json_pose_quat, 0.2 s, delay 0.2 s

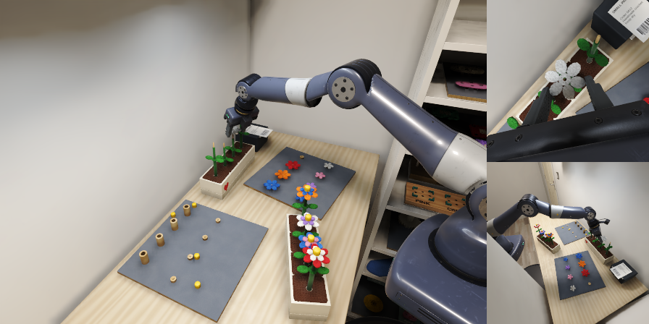R 824 10 191, 44 -8 -90, -18 -98 0, 54. Base. Camera 86 654 733, 60 -56 -57, -68 -73 -1
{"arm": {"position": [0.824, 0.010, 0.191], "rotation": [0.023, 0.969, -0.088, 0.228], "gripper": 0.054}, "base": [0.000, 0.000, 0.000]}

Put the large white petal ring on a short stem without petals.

{"arm": {"position": [0.824, 0.012, 0.176], "rotation": [0.022, 0.970, -0.084, 0.227], "gripper": 0.045}}
